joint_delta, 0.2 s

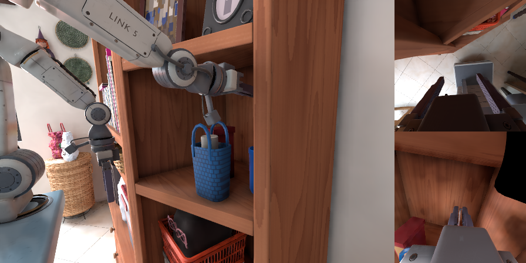R joints -10 4 115 8 -18 -11, 841 -101 285, 97 12 -19, 14 -99 7, 9. L joints -5 -8 146 0 41 5, 489 165 6, 0 0 -100, 0 -100 0, 80. Torso joints 649. Camera 453 -460 272, 50 85 -16, 86 -51 -5

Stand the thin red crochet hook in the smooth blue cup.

R498589489469415543491 L500500500500500500500
